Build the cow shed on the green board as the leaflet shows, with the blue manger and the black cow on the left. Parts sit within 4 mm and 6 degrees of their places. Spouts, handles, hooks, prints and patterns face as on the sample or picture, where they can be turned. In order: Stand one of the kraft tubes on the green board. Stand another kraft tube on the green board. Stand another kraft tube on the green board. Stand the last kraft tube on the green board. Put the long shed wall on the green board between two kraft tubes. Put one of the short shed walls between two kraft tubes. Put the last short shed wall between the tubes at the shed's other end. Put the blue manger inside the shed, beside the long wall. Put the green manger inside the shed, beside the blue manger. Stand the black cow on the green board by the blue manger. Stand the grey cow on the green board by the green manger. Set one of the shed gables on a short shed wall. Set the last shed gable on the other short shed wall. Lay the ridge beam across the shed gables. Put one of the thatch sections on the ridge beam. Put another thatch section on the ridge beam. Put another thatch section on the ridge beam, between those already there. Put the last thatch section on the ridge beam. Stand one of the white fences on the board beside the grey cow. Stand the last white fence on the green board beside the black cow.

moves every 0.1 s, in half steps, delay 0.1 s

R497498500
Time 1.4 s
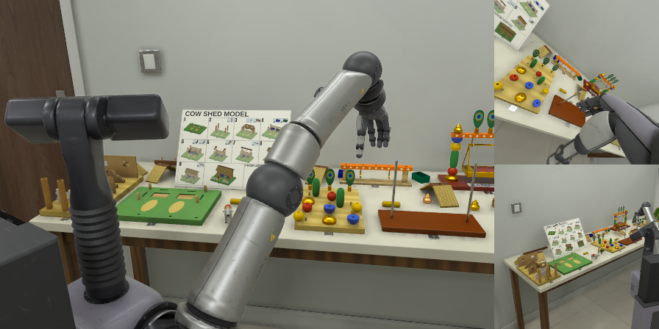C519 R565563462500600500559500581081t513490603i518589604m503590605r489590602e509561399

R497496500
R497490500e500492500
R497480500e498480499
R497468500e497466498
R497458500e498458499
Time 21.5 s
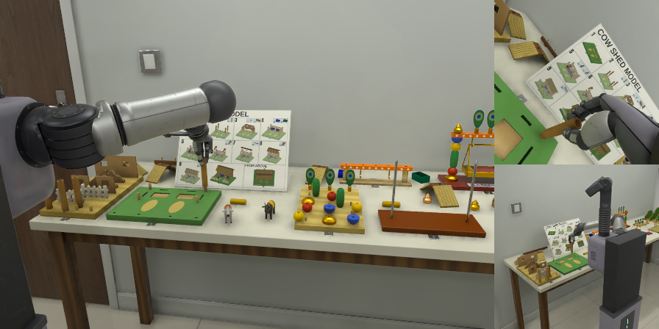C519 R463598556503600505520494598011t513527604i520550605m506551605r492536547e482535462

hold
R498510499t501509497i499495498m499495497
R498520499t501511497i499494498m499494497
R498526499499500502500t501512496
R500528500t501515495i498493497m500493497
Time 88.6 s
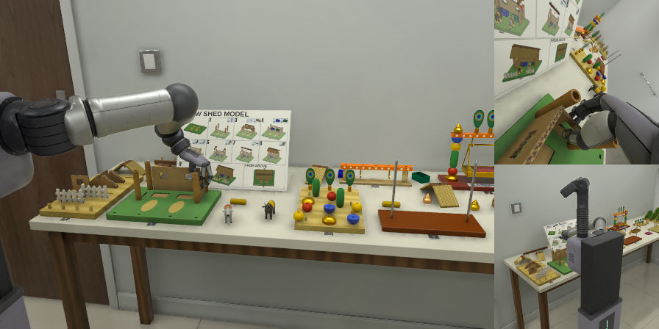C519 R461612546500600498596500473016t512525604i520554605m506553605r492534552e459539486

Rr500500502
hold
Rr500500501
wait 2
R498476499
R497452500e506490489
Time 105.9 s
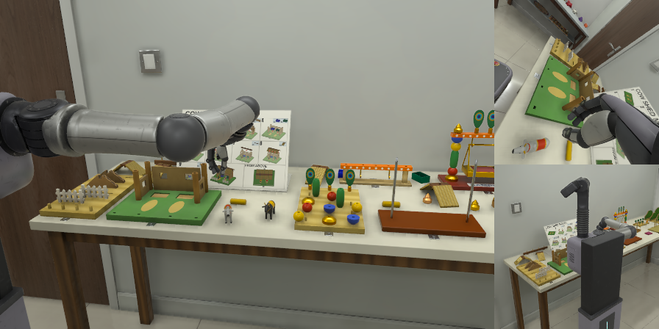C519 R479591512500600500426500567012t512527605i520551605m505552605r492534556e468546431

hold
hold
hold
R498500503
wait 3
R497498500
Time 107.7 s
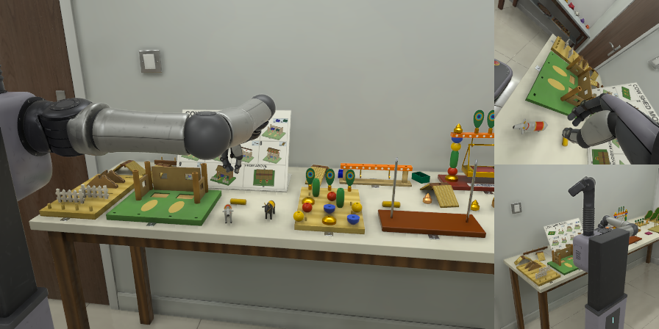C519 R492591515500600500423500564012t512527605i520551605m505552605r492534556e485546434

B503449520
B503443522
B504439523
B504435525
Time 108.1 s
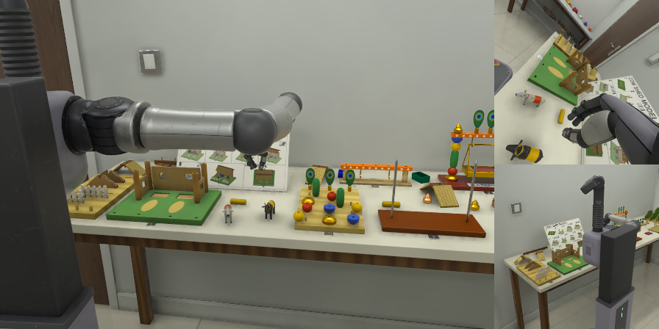C519 R510591521500600500419500559012t512527605i520551605m505552605r492534556e508546439

B505432526
B505430527
B505428527
B505427528
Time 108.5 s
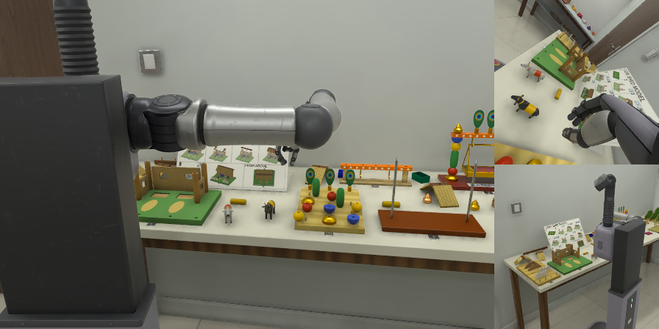C519 R533591529500600500415500552012t512527605i520551605m505552605r492534556e537546448

B505426528
B505427528
B505428528
B505429528
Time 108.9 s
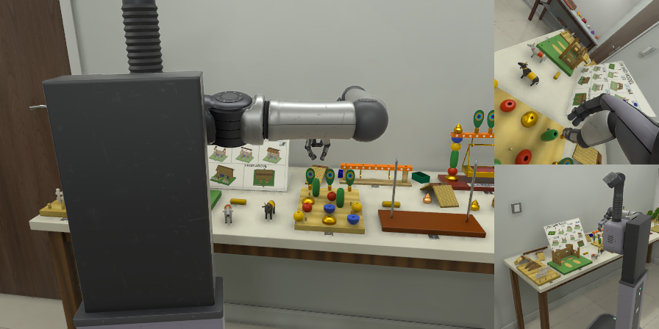C519 R556591540500600500411500545012t512527605i520551605m505552605r492534556e567546459

B505431526
B505435525
B504439524
B503443522
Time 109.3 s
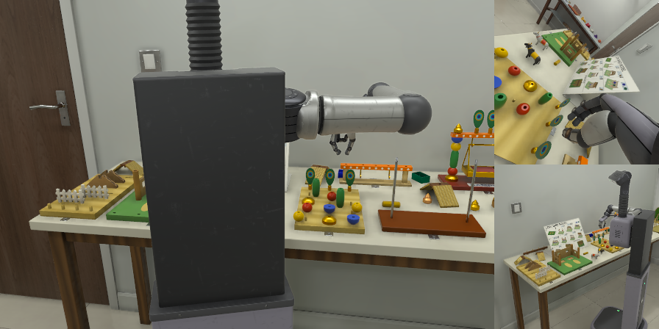C519 R576591552500600500407500538012t512527605i520551605m505552605r492534556e593546472

B503448520
B503453518
B503459516
B502465513
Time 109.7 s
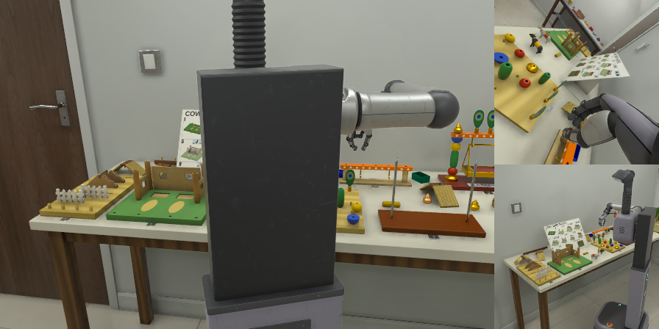C519 R590591561500600500406500533012t512527605i520551605m505552605r492534556e612546482

B501472511
B501478508
B501485506
B501493503
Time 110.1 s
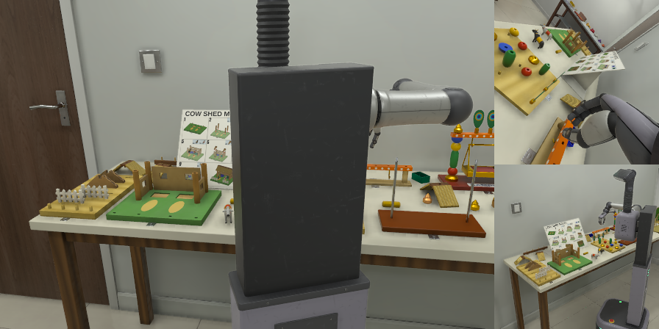C519 R597591565500600500405500530012t512527605i520551605m505552605r492534556e620546487

hold
hold
hold
hold
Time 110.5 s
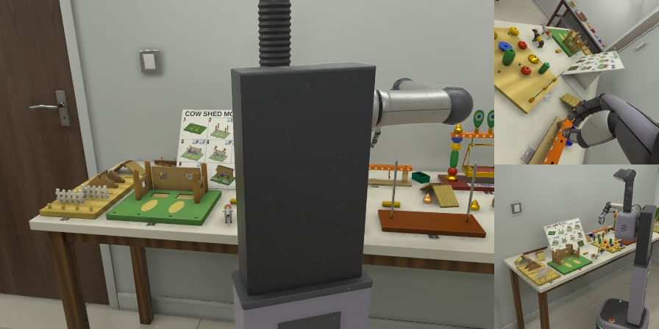C519 R596591566500600500405500530012t512527605i520551605m505552605r492534556e621546488

hold
hold
hold
R495508516
R492522537
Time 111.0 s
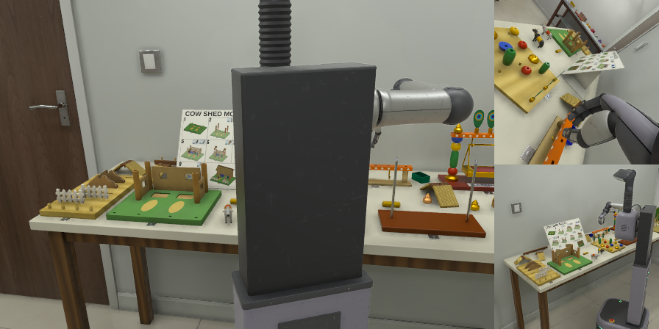C519 R597591566500600500405500530012t512527605i520551605m505552605r492534556e620546488

R486538563
R482550582
R479558592
R479564595
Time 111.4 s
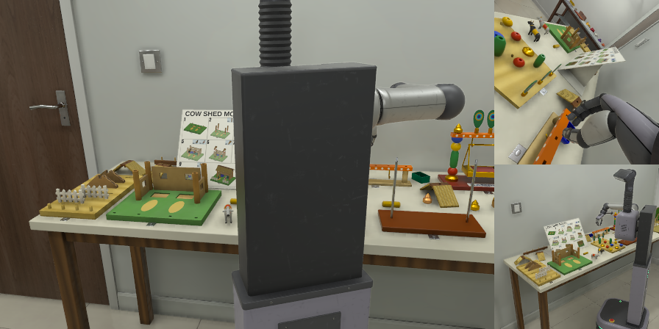C519 R595597576500600500405500530012t512527605i520551605m505552605r492534556e617544501

R481572579
R485574562
R490566535
R495552516
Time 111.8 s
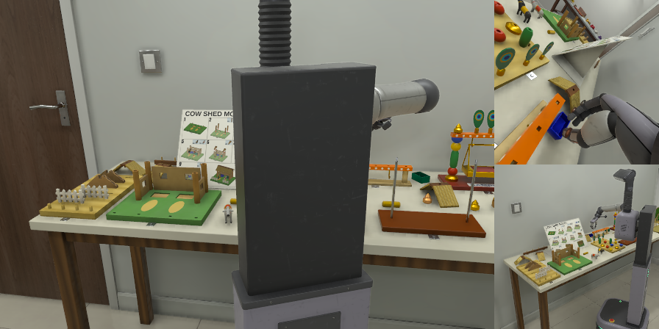C519 R592609589500600499405500530012t512527605i520551605m505552605r492534556e609545516

R498532503
hold
hold
R498498499500498500500
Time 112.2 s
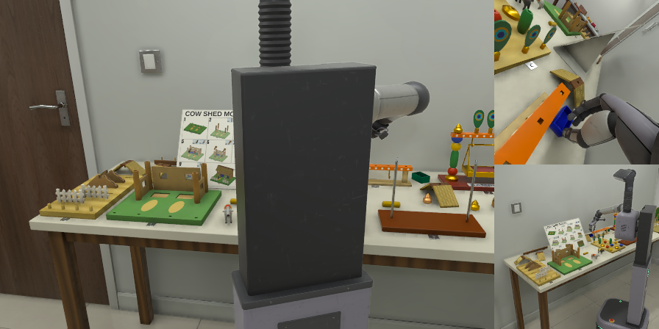C519 R592615591500600500405500530012t512527605i520551605m505552605r492534556e608546517

R498498499
hold
hold
R500520497
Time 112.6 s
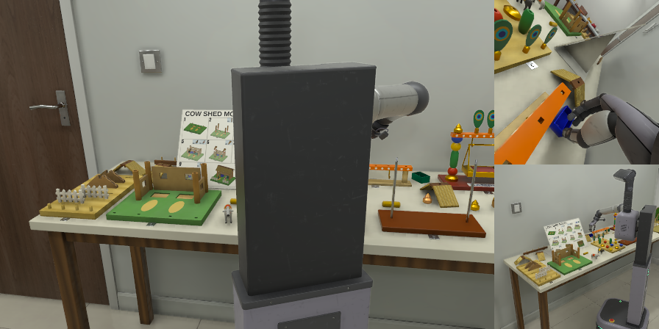C519 R592615591500600500404500529012t512527605i520551605m505552605r492534556e608546517

R501538498
R501550498
R500544500
R498528499
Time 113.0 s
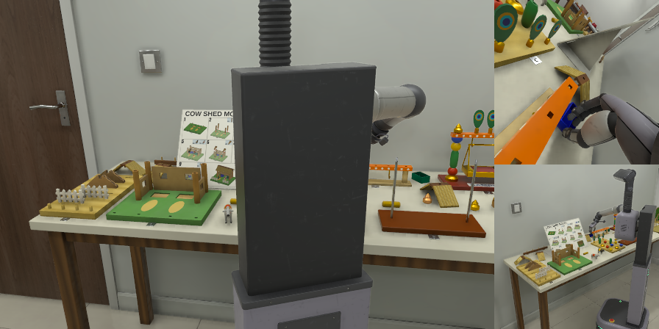C519 R592622591500600500404500529012t512527605i520551605m505552605r492534556e606549520

hold
hold
Rt500505500i500497500m500496500
Rt500506500i500496500m500495500
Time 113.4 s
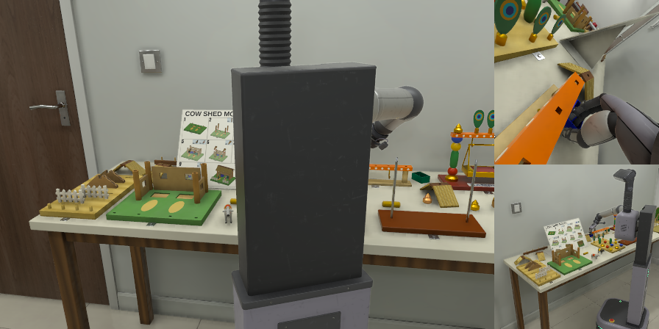C519 R592624590500600500404500529011t512528605i520551605m505551605r492534556e605550520

Rt500506500i500496500m500495500
Rt500506500i500495500m500495500
Rt500505500i500495500m500495500
Rt500501500i500495500m500499500
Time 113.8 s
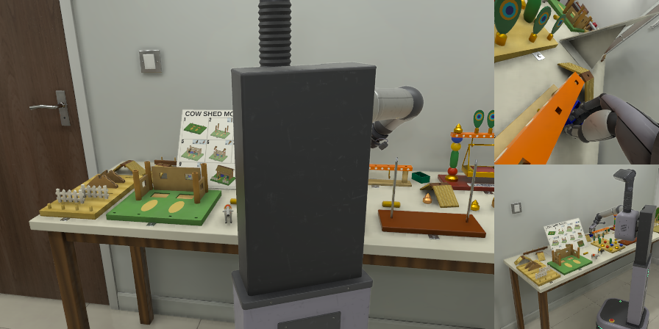C519 R592624591500600500404500529000t513533605i520546606m505546606r492534556e605549520

Rt500506498i500499499m500498499r500500499
Rt501507497i499499499r500500497
Rt501510497i499498499m500496498
Rt501508498i499496499
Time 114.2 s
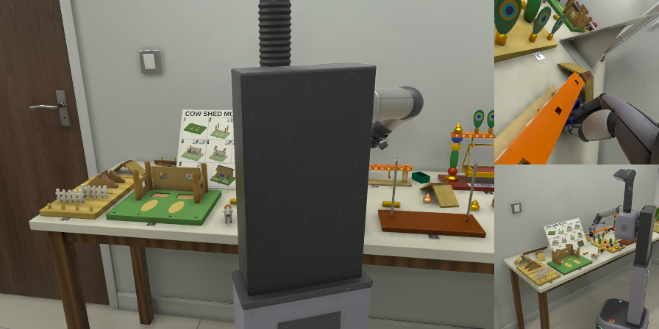C519 R592624591500600500404500529000t513534605i520546606m506546606r492534554e605549520

Rr500500498
R498486499
R498466499
R498434499r500501499
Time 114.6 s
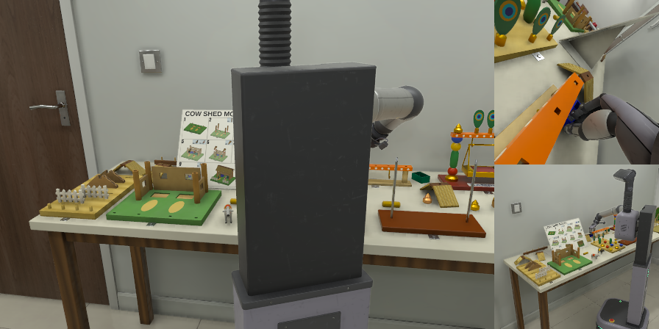C519 R592622591500600500404500529000t513534605i520546606m506546606r492534552e606549519

R498402499
R497378498
R500364497
R500360497e517472475
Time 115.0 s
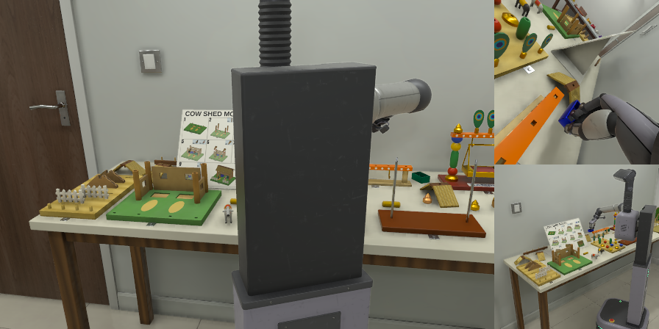C519 R592604591500600500404500529000t513534605i520546606m506546606r492535551e609543515

R498358499
R494358498
R485356496
R465368490
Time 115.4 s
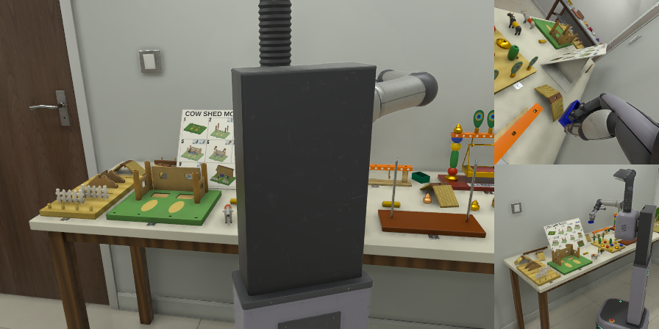C519 R592580591500600500404500529000t513534605i520546606m506546606r492535551e611538513

R438384482
R407414476500498500500
R384444470
R368470468
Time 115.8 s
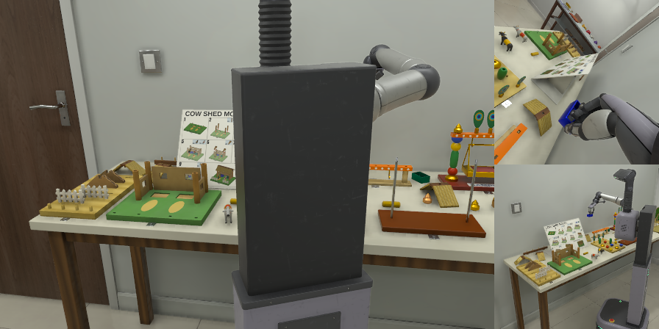C519 R579564587500600500404500529000t513534605i520546606m506546606r492535551e611534512

R362486466499498502500
R360492465499496502500e494498508
R359494463
R359494463
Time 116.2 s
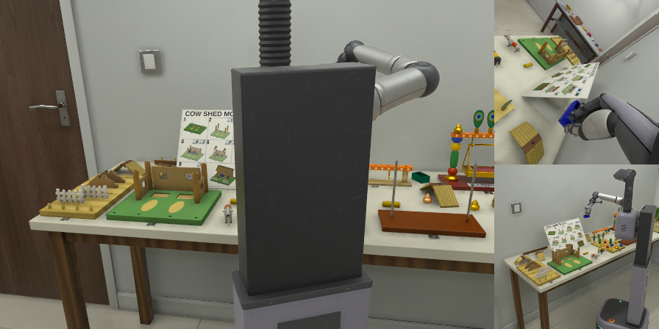C519 R556562582500600500404500527000t513534605i520546606m506546606r492535551e610533513

R360494465502498501500
R360494465
R360494465502496501500
R361494463
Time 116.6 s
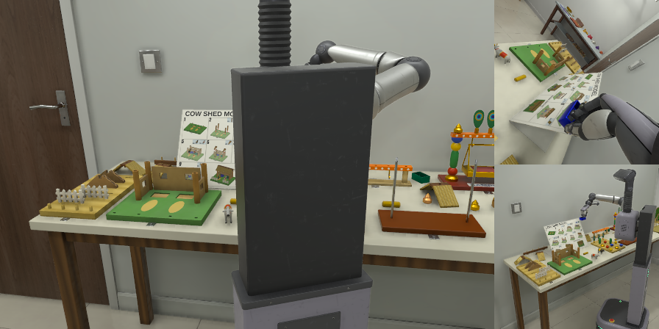C519 R533562576500600500404500526000t513534605i520546606m506546606r492535551e605529519

R361496463e443470550
R360496465499498502500e437472552
R360496465e425470553
R360494465500496500500e418466550
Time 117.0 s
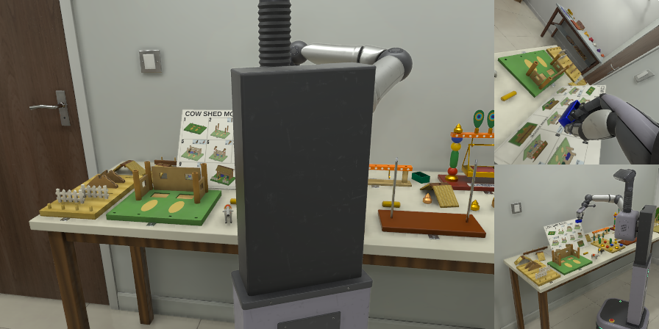C519 R510561571500600500403500525000t513534605i520546606m506546606r492535551e595524527

R360494465e410464547
R360494465e403464543
R360494465502498501500e398466537
R360494465e391470532
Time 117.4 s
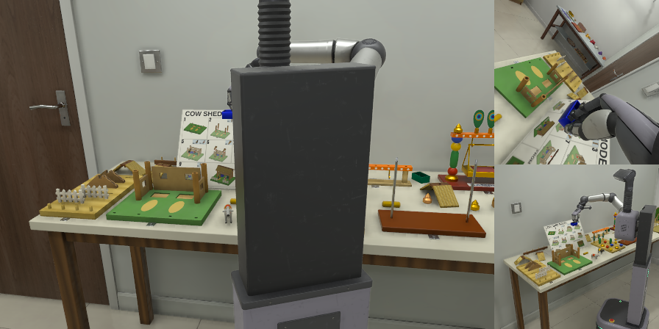C519 R486560565501600500403501523000t513534605i520546606m506546606r492535551e578517535

R360494465500498503500
R361494463
R361496463500496500500
R361496463e374490503
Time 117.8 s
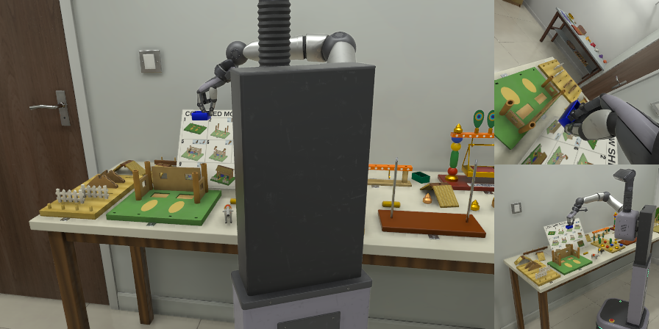C519 R463559559500600500402500522000t513534605i520546606m506546606r492535551e559513538

R361500463e370500498
R366516464500498503500
R378542468
R401576474502498501500
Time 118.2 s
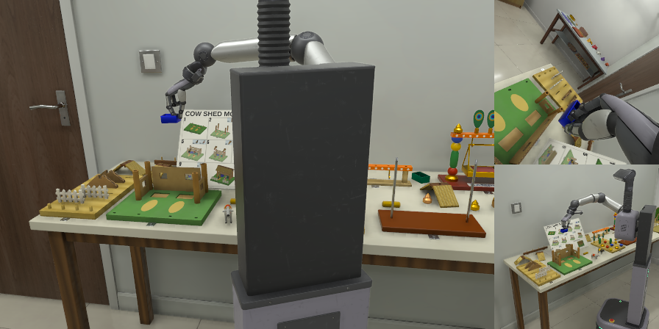C519 R441562554500600499402500521000t513534605i520546606m506546606r492535551e537514538

R435606482
R465626490e457556507
R487636495
R497640498
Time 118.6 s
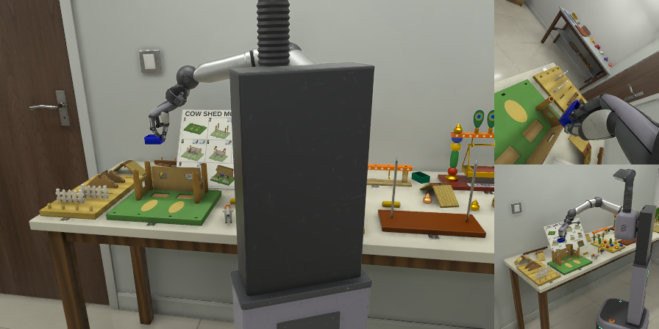C519 R432581552500600500402500520000t513534605i520546606m506546606r492535551e528522538

R500640497
R500638497e478566506
R500632497
R501616498
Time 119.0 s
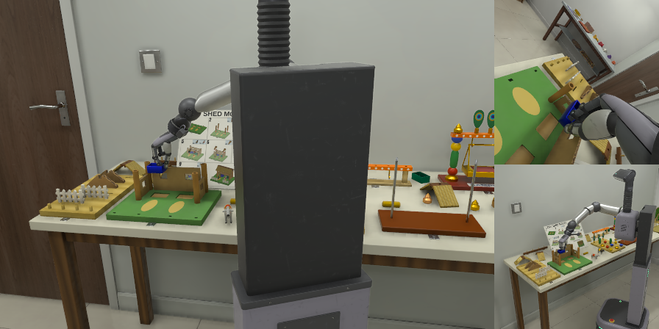C519 R432604552500600500402500520000t513534605i520546606m506546606r492535551e524533539

R501590498
R501560498
hold
hold
